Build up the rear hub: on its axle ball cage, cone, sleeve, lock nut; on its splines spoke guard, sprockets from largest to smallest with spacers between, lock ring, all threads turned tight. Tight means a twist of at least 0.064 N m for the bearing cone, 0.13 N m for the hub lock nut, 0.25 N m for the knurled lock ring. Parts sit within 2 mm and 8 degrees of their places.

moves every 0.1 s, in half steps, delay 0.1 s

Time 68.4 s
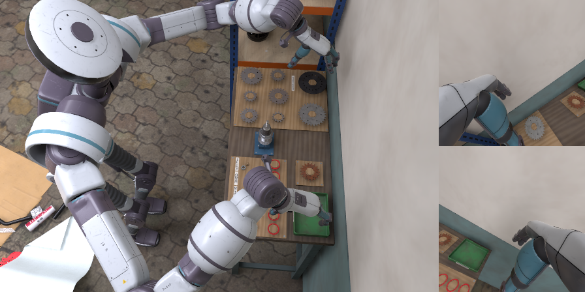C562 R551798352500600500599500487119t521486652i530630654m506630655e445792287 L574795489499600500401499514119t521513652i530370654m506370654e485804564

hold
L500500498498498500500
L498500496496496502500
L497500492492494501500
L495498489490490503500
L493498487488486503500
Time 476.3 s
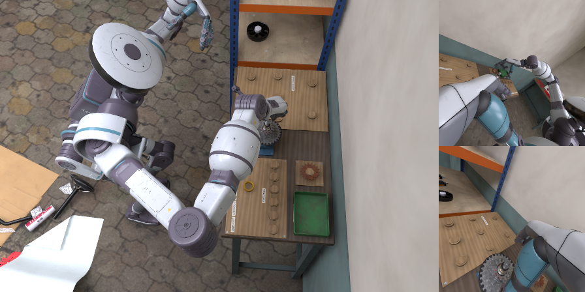C562 R538834459495600508589500546083t521488652i522629653m508554593e475783333 L461797530448531421415480548119t521514652i530370654m506370654e428878623

R489490471t500512500i500490501
R482504452502502500500t500510500i500490500
R475520435502504500500t500510500i500490500e446520449
R471536422502504502500t500509498i500489500e434528442
R469552420502504502500t501510491i500489496e429538439
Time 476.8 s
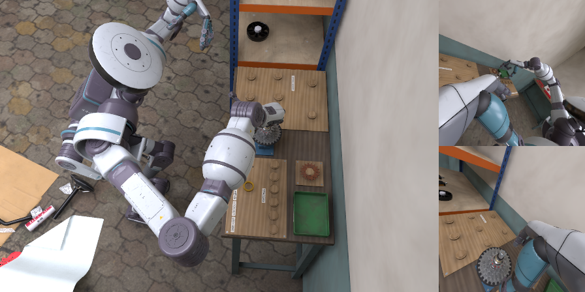C562 R534833449496599509589500545056t522507653i522613655m509554593e466785325 L461797530448531421415480548119t521514652i530370654m506370654e428878623

R471564420502504502500t502511484i500489491e426546441
R473570422502506502500t501505491i501493490
R472572426502506502500t500501495i501496492
R472574426502504502500t500501496i501496492
R472574426502504502500t499502496i501497494
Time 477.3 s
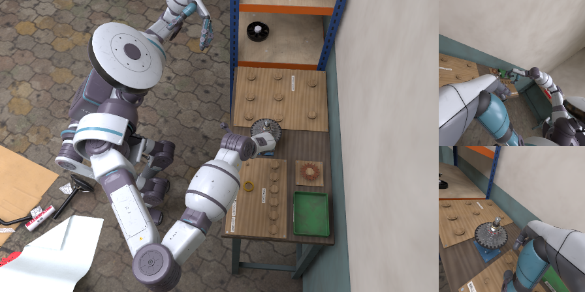C562 R526852426495599512591500541036t523520641i523597644m509554593e443801308 L461797530448531421415480548119t521514652i530370654m506370654e428878623

R471574424502506502500t501502496e416536464
R474568430502506500500t500501499
R477558439502504500500
R481548454
R490532469
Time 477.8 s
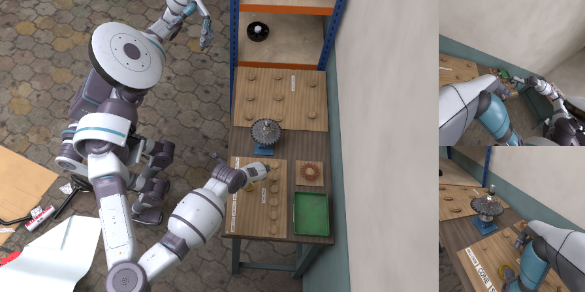C562 R519869408494599514593500537032t523522637i524595638m509554593e423809301 L461797530448531421415480548119t521514652i530370654m506370654e428878623

R494518483
hold
hold
R500500500
hold
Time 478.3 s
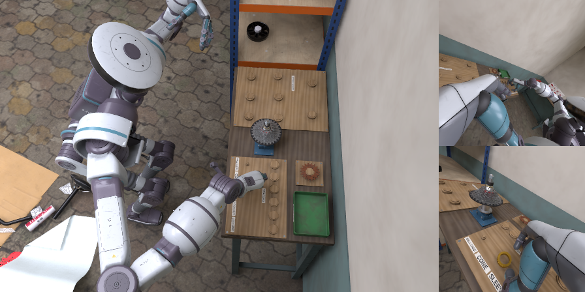C562 R518873405494599514593500537032t523522637i524595638m509554593e421810301 L461797530448531421415480548119t521514652i530370654m506370654e428878623

hold
R503508506
R506518515
R510526519
R508530517
R505532511
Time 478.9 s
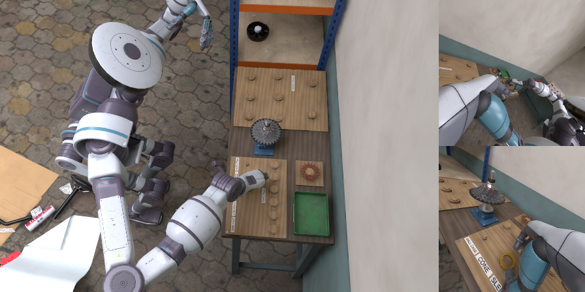C562 R519877408494599514593500537032t523522637i524595638m509554593e424811301 L461797530448531421415480548119t521514652i530370654m506370654e428878623

R502532504
R500526500
R500518500e502500500
R500510500
hold
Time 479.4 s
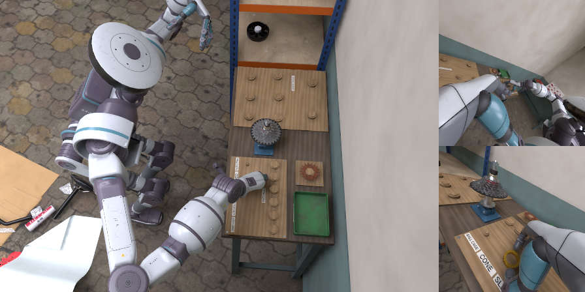C562 R519882409494599514593500537031t523522636i524595638m509554593e426813302 L461797530448532421415480548119t521514652i530370654m506370654e428878623

Rt500499501
Rt501499501
hold
Rt501499501
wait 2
Rt501503497i501496497
Rt500505497i501495497
hold
Rt500503499i501497499
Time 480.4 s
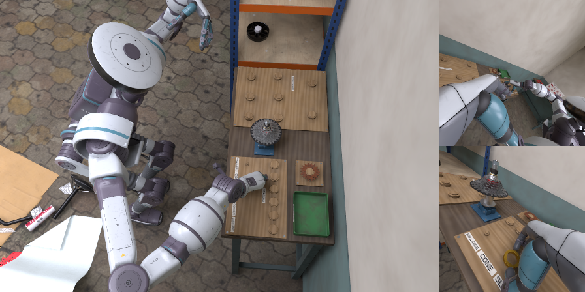C562 R520883409494599514593500537027t524525634i525591635m509554593e427813302 L461797530448531421415480548119t521514652i530370654m506370654e428878623

Ri501495500
hold
Rt500502500i499500500
Ri500499499m500500499
Rt500504499i500497499m500500496
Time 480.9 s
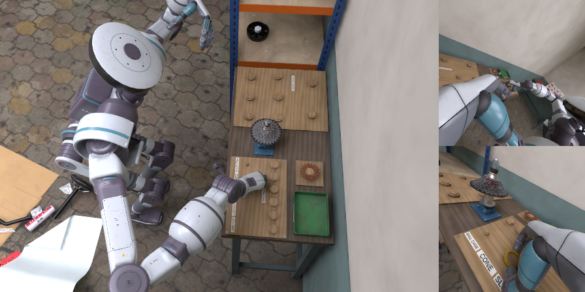C562 R520883409494599514593500537023t524527633i525587635m509554593e427813302 L461797530448531421415480548119t521514652i530370654m506370654e428878623

Rt500505498i501495498
Rm500500496
R500498500t500506499i501494499m500500496
R500496500m500500496
R500496500m500500496
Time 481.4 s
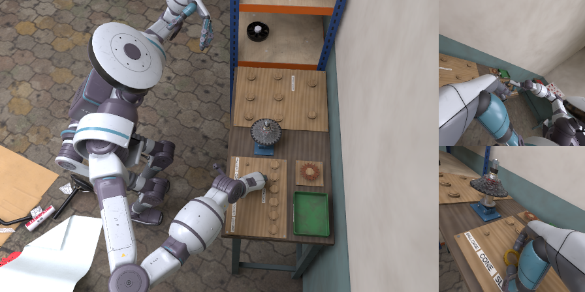C562 R520883409494599514593500537021t524529633i525587635m509554588e427813302 L461797530448531421415480548119t521514652i530370654m506370654e428878623

R500496500m500500496
R500496500
R500494500i501495498m500500496
R500492500
R500482500
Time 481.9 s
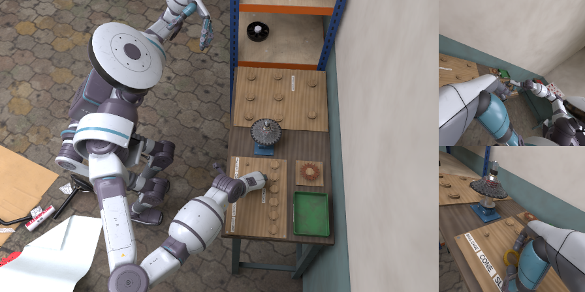C562 R520882409494599514593500537021t524529633i525587635m509555582e426813302 L461797530448531421415480548119t521514652i530370654m506370654e428878623

R500466500m500501498
R503452508500498500500
R508444521500490500500
R512444532500480502500e531472508
R514450538500470502500e541470513
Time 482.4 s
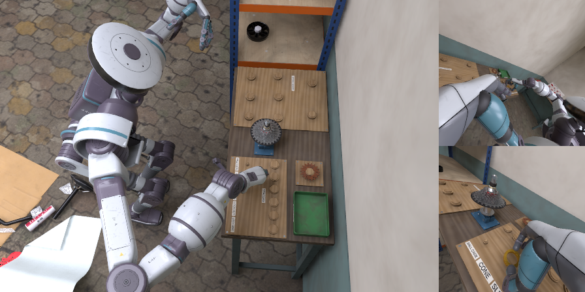C562 R520872411494599514592500540022t524529634i526586635m509555579e428810302 L461797530448531421415480548119t521514652i530370654m506370654e428878623

R517452540500464500500
R515454540502464500500
R516454538502464500500
R516456538500464500500
R515456540500464500500
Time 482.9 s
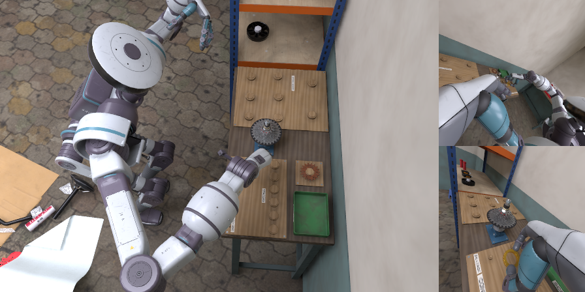C562 R524860421490599512575500566021t524529634i526586635m509556579e439804307 L461797530448531421415480548119t521514652i530370654m506370654e428878623

R515456542500464502500
R515456540502464502500e557482531 Le500500500
R515454540502464500500
R513456540500464500500
R515458542500464500500
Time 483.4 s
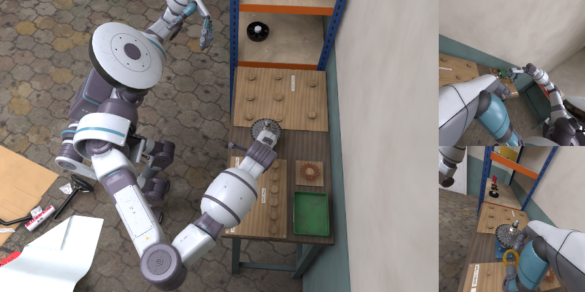C562 R528848432486599508549500587021t524529634i526586635m509556579e454800314 L461797530448532421415480548119t521514652i530370654m506370654e428878623

R517460544500464502500
R519464546500464502500e567488550
R518468550500464500500e566488554
R518474552500464500500t501506498i500495499e568496558
R520482555500464500500e569498564
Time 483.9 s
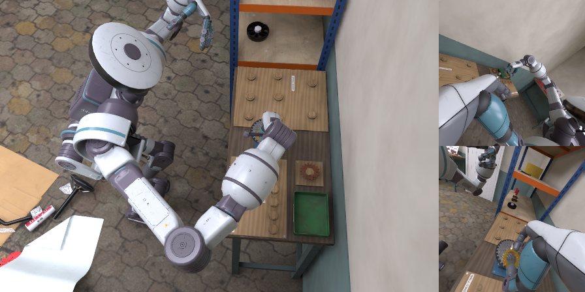C562 R532837443485599503517500598021t524529634i526586635m509556579e472798327 L461797530448532421415480548119t521514652i530370654m506370654e428878623

R522488557500464500500e567496568
R520496555500472500500
R515510546500484500500
R510526531500492500500
R506538517
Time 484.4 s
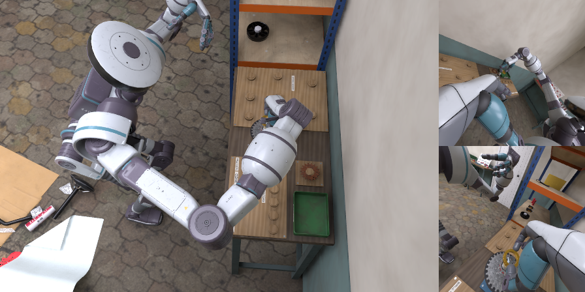C562 R537835457484599499490500600021t524529633i525586635m509556579e487798342 L461797530448531421415480548119t521514652i530370654m506370654e427878622

R503544506
R500538502e502510500
R500522500500500500500e500506498
R500508500e500500500
R500502500
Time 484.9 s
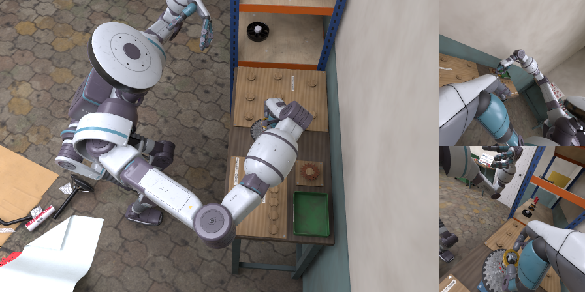C562 R538844460484599498489500599021t524529633i525586635m509556579e489802344 L461797530448532421415480548119t521514652i530370654m506370654e428878623

hold
hold
hold
R500508500
R500518500
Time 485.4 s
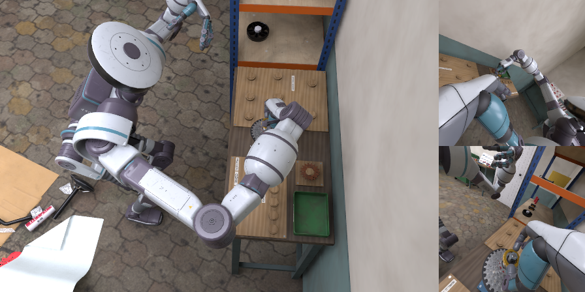C562 R538845460484599498489500599021t524529633i525586635m509556579e489802344 L461797530448531421415480548119t521514652i530370654m506370654e427878622

R502520498
R502518498
R502514500
R500510500
R500506500
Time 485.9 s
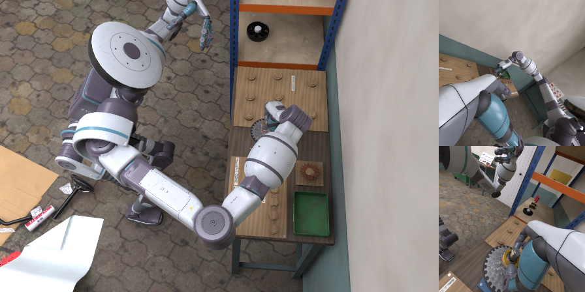C562 R538849459484599498489500599021t524529633i525586635m509556579e489805343 L461797530448531421415480548119t521514652i530370654m506370654e428878622

hold
hold
R500506500
R500508502
hold
hold
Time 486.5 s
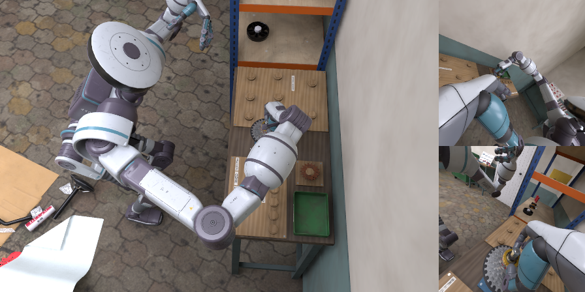C562 R538850459485599498489500599021t525530633i525586635m509556579e489805344 L461797530448532421415480548119t521514652i530370654m506370654e427878622

Rt500505500i501496501
Rt501499509i499507512m500496513
Rt498483519i500524519m498508548
R500508500t496469520i503539515m499548571
Rt496463510i508534506m500568560
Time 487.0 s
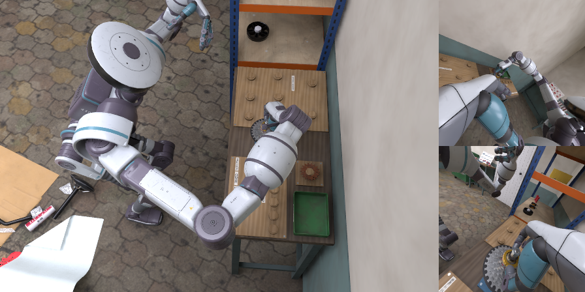C562 R538850459484599498489500599027t525526642i524595648m509551595e489805344 L461797530448531421415480548119t521514652i530370654m506370654e427878622

Rt500473502i507515501m499562532
Rt500486498i506502500m502553516
Ri503502500m502552511
Rt499498500m503557509
Rm502528498
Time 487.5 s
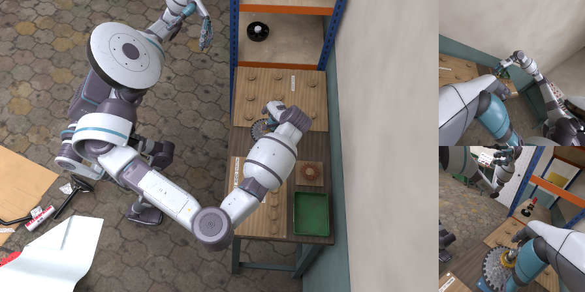C562 R538848459485599500490499599109t522488652i533624655m508611654e488805343 L461797529448532421415480548119t521514652i530370654m506370654e428878622

Rm500503500
Rt500499500m499494501
R498494498500496496500t500509501i500497500m499490501
R496488500501486488500t500513501i500493500m500490500
R492480501502480482500t500515501i500491500m500489500
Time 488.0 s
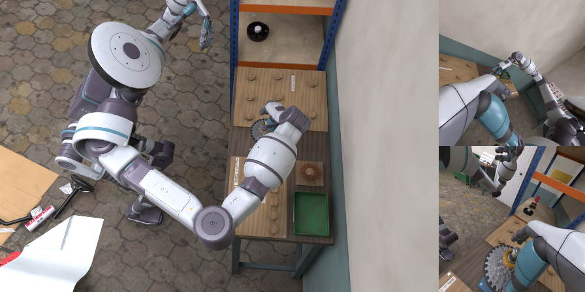C562 R538850459485599498488500599119t521488652i534627655m509631654e489806343 L461797530448532421415480548119t521514652i530370654m506370654e427878623

R490478501505476478500t500512500i500493499m500489500
R492482499504470482500t500511500i500493499m500489500e502494502
R496492498501456492500t500511500i500491499m500489500e519500524
R500500500500456498500t500511500i500490500m500489500e526506533
R504502502500474502500t500512500i500490500m500489500
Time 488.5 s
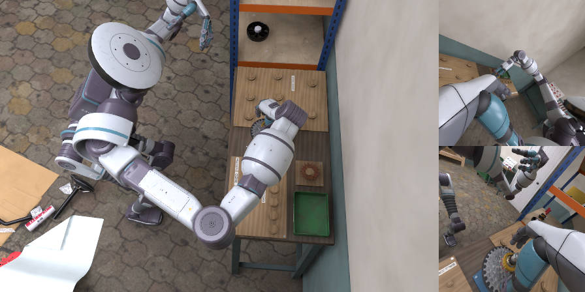C562 R537846459501600500457500590081t521510653i533611654m509612654e491805346 L461797530448532421415480548119t521514652i530370654m506370654e428878623

Rt500511500i500489500m500489500
R498498500i500489500m500489500
Rt500501500i500494500m500490500
Rt500501500i500495500m500495500
Rt500497500i501500500m500501500
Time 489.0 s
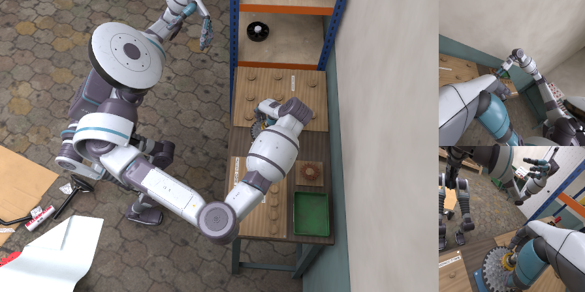C562 R537846459500600500451500587055t521522653i533597654m509597654e492806347 L461797530448532421415480548119t521514652i530370654m506370654e428878623

Rt500506500i500496500m500498500
Rt500499500i500499500m500499500
Rt500502500m500499500
Rt500507499i500496499m500497499
Rt500502500i500497500m500498500
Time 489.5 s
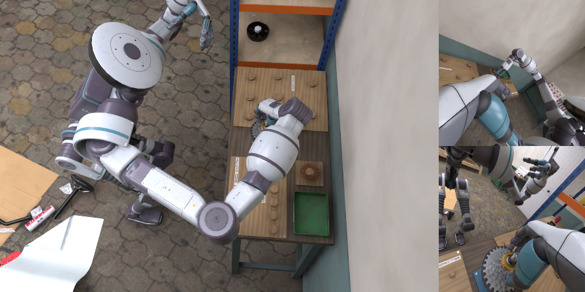C562 R537846459500600500451500587051t521522653i534594654m509594654e492806347 L461797530448531421415480548119t521514652i530370654m506370654e428878623

Rt500503500i500496500m500496500
Rt500498501i500497501m500497501
Ri500496500m500496500
Rt500498500i500496500m500496500
Ri500495500m500495500
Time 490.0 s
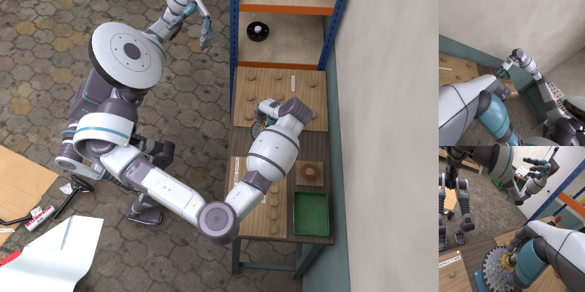C562 R537846459500600500451500587044t521524653i534588655m509589654e492806347 L461797530448531421415480548119t521514652i530370654m506370654e428878623

Ri500496500m500496500
Ri500495500m500496500
Ri500501500m500495500
Rt500504500i500498500m500499500
Rt501509499i499497499m500498499
Rt501513498i499494498m500496498
Rt501510498
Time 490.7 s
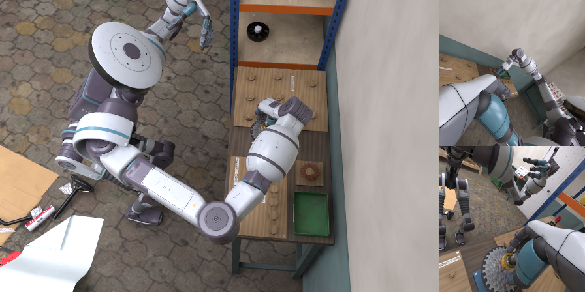C562 R537846460500600500451500587037t521527653i533585655m509584654e492806347 L461797530448531421415480548119t521514652i530370654m506370654e428878623

R500500500500506500500t501511498i500492498m500493498
R500500500500540500500
R502500500500578500500i499493499e452472444
R500500498502592498500m499495498
R500500498502588498500
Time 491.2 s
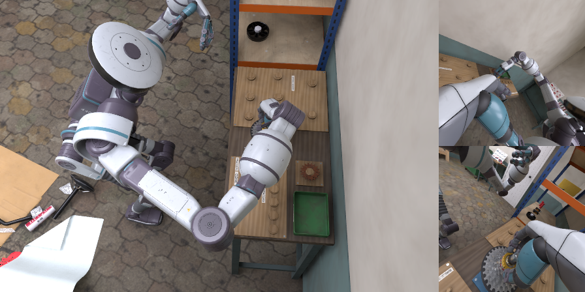C562 R537846460499600499486501599036t522527653i534584654m509584654e487803342 L461797530448531421415480548119t521514652i530370654m506370654e428878623

R500500498502582498500e454448460
R502500498502578498500
R500500500502574498500
R500500500502572498500e480450496
R500500500500570498500e497476506
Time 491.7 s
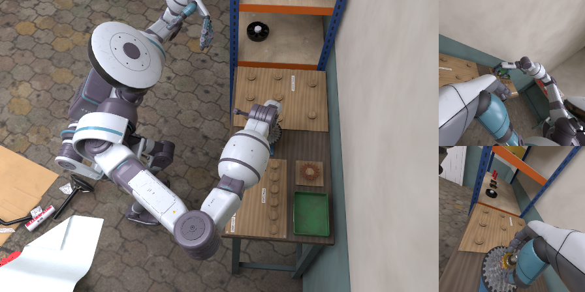C562 R537846459499600500556501583036t521527653i533584654m509583654e477790333 L461797530448531421415480548119t521514652i530370654m506370654e428878622

R500500500500570500500e515522508
R500500500500574500500e530538518
R500500500500580498500
R500500500498588498500
R500502502498596500500e552458575
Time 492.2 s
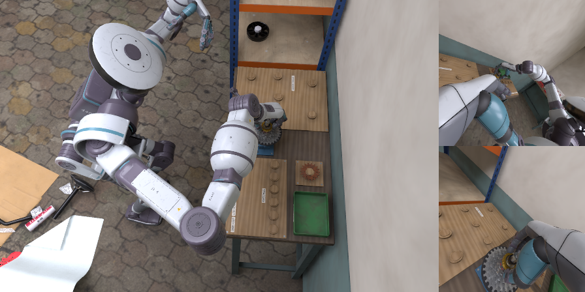C562 R537846459499600501596500528036t521527653i534584655m509584654e481791337 L461797530448532421415480548119t521514652i530370654m506370654e428878623

R500502502496602500500
R500500502496606500500e562458604
R500502502496608502500e551434613
R500502502496608502500e534404623
R500500502496608502500e524412618
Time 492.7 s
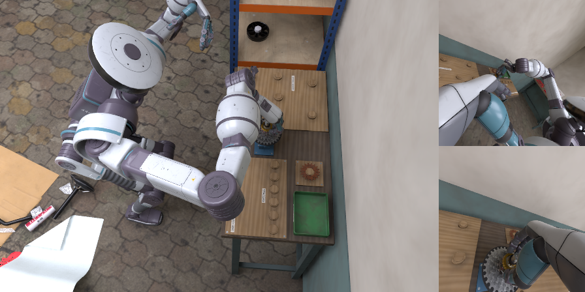C562 R537846459500600503579502438036t520527653i533583654m508583654e494779359 L461797530448532421415480549119t521514652i530370654m506370654e428878623

R500500502496606504500e515420614
R500502502496602504500e501416609
R500500502496568502500e495438576
R500500502498528502500
hold
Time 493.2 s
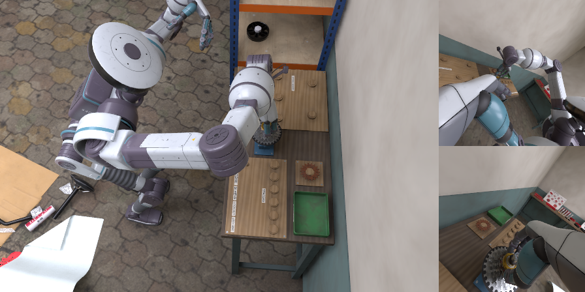C562 R537846459501600500511500401036t520527653i533584655m508584654e496758385 L461797530448531421415480549119t521514652i530370654m506370654e428878623

hold
Rt503509499i500495499m500495499
R502500502498498500500t501503500i500498500m500498500
Rt500499500i500501500m500501500
R500502502500496500500
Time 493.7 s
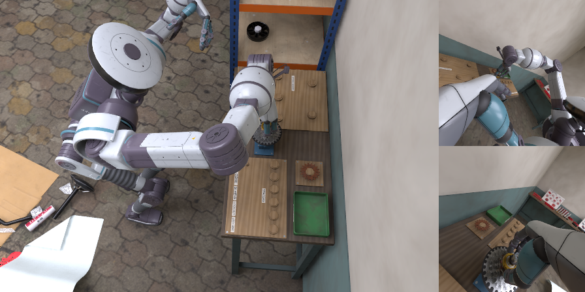C562 R537846459501600500512500401037t520527653i534584655m508585654e496758386 L461797530448531421415480548119t521514652i530370654m506370654e428878623

R500502500500488502500t500499500i500501500
R500500500500474502500t500499500i500501500m500501500
R502500500500444500500t500497500i500503500m500503500e484492466
R500500500502414500500t500495500i500507500m500508500
R498500500502400500500t501497500i500507500
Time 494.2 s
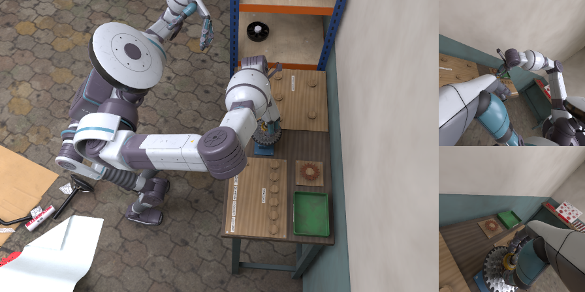C562 R538846459500600500541500409043t520524653i534587655m508588654e495758382 L461797530448531421415480548119t521514652i530370654m506370654e428878623

R498500500502396498500t501499500e474542394
R500500498502396498500t501501500m501501500
R502500498502396498500
R500500500502396498500e449546389
R498500500502398498500
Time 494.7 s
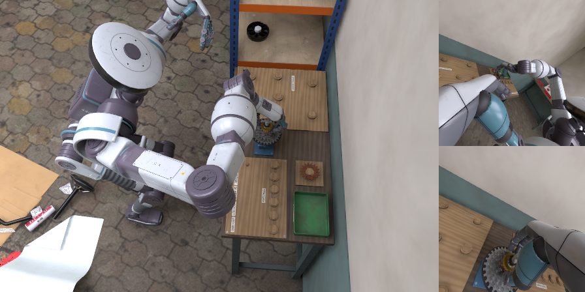C562 R538846459499600499598500480050t521523653i534593655m509593654e487766357 L461797530448531421415480548119t521514652i530370654m506370654e428878623

R498500498504404500500e450552410
R500500498504412500500
R502498498504420500500e468544444
R502500500504426500500
R500500500504430500500e487540470
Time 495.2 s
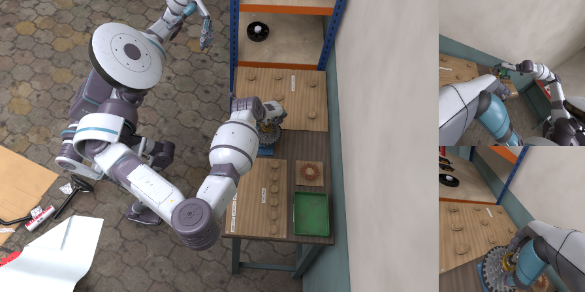C562 R537846459500600498581501558050t521523653i534593655m509593654e476777338 L461797530448531421415480548119t521514652i530370654m506370654e428878623

R500500500504430500500
R502500498502432502500
R502502498502432502500
R502502500502428502500e529554513
R500502500502422502500
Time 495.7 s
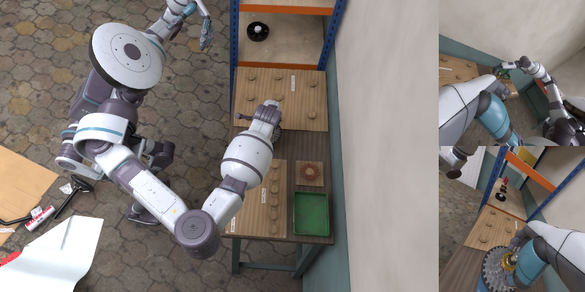C562 R537846459501600499531500595050t521523653i534593655m509593654e477790334 L461797530448532421415480548119t521514652i530370654m506370654e428878623

R500500502500418502500
R500502502500408502500e558550555
R500500502500408504500
R500500502500438504500
hold
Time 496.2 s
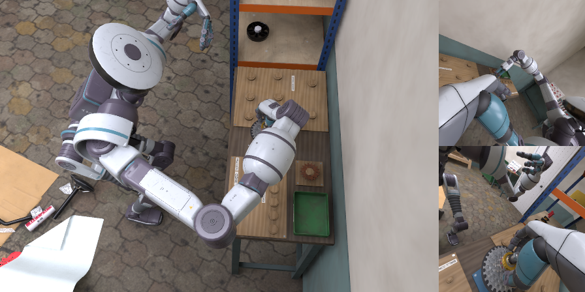C562 R537847460501600501453499588050t521523653i534593655m509593654e491804346 L461797530448531421415480548119t521514652i530370654m506370654e428878623

hold
hold
hold
hold
hold
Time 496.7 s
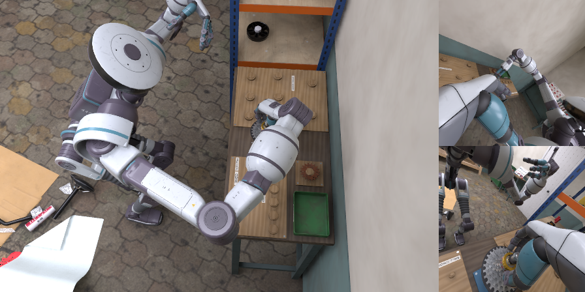C562 R537846459500600500452500587050t521523653i534593655m509593654e492804347 L461797530448531421415480548119t521514652i530370654m506370654e428878623

R500500500
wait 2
Rt501501501i500498500m500499501
Rt501505501i500494500m500495501
Rm500495500
Rt500506500i500494500m500494500
Rt500506500i500494500m500494500
Rt500500499i500494500m500494500
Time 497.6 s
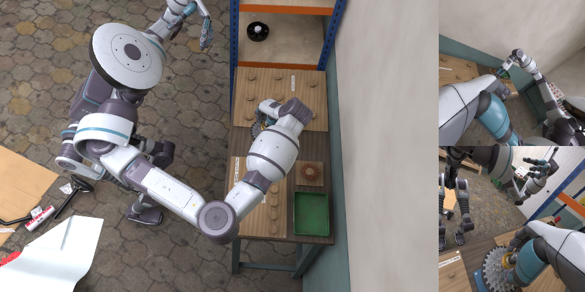C562 R537846459500600500452500587040t522527654i534587655m509588655e492804347 L461797530448531421415480548119t521514652i530370654m506370654e428878623

Ri500499500m500494500
Rt500506499i499497499m500498499
R502502500t501512498i499496498m499497498
Rt501513498e500490502
R500500500500506500500t500511498i500496499
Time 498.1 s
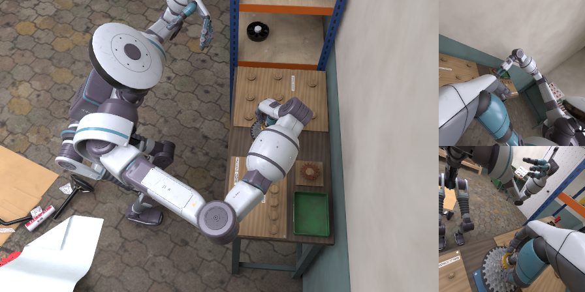C562 R537846460500600500452500587036t522527653i534585655m509584655e492804347 L461797530448531421415480548119t521514652i530370654m506370654e428878623

R500500500498544500500t500511498i500495499
R500500500498582500500i499494499m500497499e450468444
R500498500502592498500t501512498m500497499
R500500500502586498500t501513498i499494499m500496499e445448451
R502500502502580498500t502513498
